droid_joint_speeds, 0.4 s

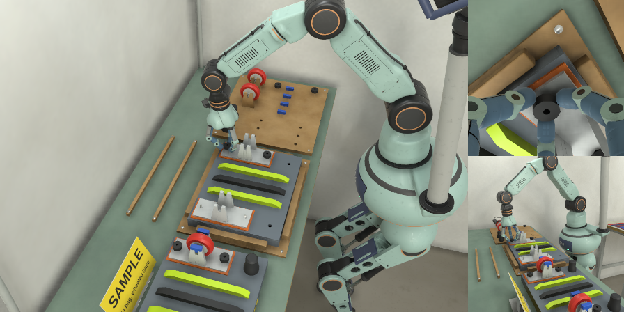R joints 2 30 94 2 55 166, 478 -12 53, -13 3 -99, -98 -18 12, 25, tips 0 -20 146, 16 11 146, -19 11 148. Torso joints 234. Base. Camera 384 1141 1074, 5 -73 -68, -100 -7 1

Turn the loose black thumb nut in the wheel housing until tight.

[-0.01, 0.00, 0.00, 0.00, 0.01, -0.09, 0.78, 0.000, -0.003, 0.001, 0.006, 0.001, 0.000, 0.000, 0.000, 0.000, 0.000, 0.000, 0.000, 0.000]
